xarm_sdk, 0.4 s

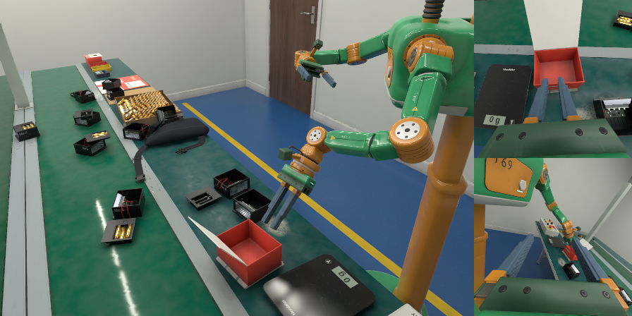R 320 -60 314, -37 93 -7, 87 38 32, 80. L 386 412 105, 41 55 -73, 80 -59 1, 19. Camera 270 1046 640, 26 -83 -49, -96 -28 -4
right.set_servo_cartesian([320.4, -60.0, 313.6, 102.7, -71.2, -170.1])
right.set_gripper_position(850)
left.set_servo_cartesian([386.4, 412.4, 104.7, 179.6, -43.4, 53.8])
left.set_gripper_position(206)

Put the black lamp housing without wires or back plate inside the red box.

right.set_servo_cartesian([320.4, -60.8, 313.6, 102.5, -71.1, -169.9])
left.set_servo_cartesian([404.7, 320.2, 95.8, 179.2, -41.1, 54.3])
